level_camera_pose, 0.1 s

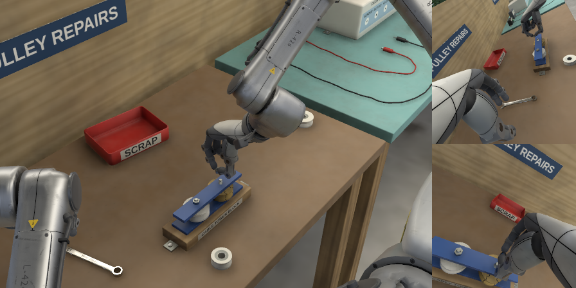R 11 760 885, -14 99 -5, -65 -6 76, 0, tips 18 40 122, 19 63 124, 7 47 71, -11 45 64. L -250 680 605, 0 100 0, -8 0 -100, 47, tips 13 -19 134, 26 -82 135, 6 -82 135, -11 -44 71. Base. Camera 861, 0 61 79, 100 -1 0
R503690471486599495435494576000t500500500i500500500m500500500r500500500 L438670401500600500492500400047t500500500i500500500m500500500r500500500 B500500500

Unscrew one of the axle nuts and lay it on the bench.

R495689478486599495435495576000t501503499i501497498r500500499 Lt500499499
